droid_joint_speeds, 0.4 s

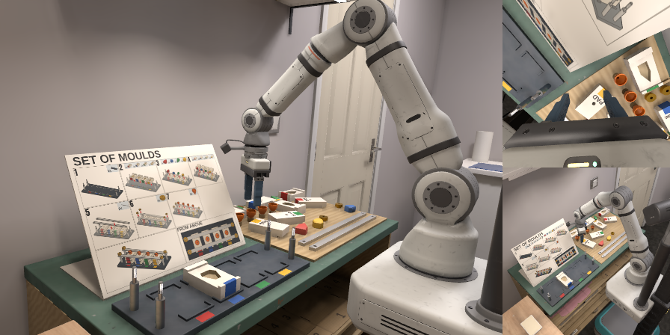R joints -6 25 111 1 45 -57, 543 51 1000, -1 1 -100, 88 -48 -1, 64. Torso joints 545. Base. Camera -123 848 1286, 64 -75 -18, -75 -66 6

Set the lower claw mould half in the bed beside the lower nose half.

[0.21, 0.56, -0.83, -0.02, 0.27, -0.97, 0.42, 0.000, 0.000, 0.000, 0.000]
